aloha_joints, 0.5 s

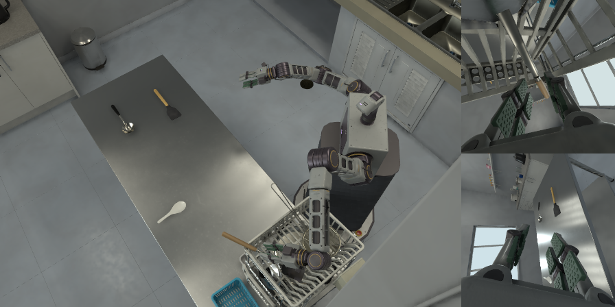R joints 43 47 -21 121 -146 72 132, 678 -260 368, 92 12 -37, -38 11 -92, 44. L joints 144 12 96 95 -85 -95 63, 426 717 435, 87 -16 -47, 21 98 6, 34. Torso joints 389. Camera 411 1201 2026, 13 -50 -85, -98 -17 -5
[2.518, 0.217, 1.676, 1.663, -1.489, -1.657, 1.093, 0.31, 0.742, 0.821, -0.369, 2.107, -2.551, 1.260, 2.302, 0.39, 0.389]

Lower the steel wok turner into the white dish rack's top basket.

[2.555, 0.086, 1.598, 1.612, -1.584, -1.694, 1.273, 0.31, 0.742, 0.820, -0.369, 2.107, -2.550, 1.260, 2.302, 0.39, 0.389]
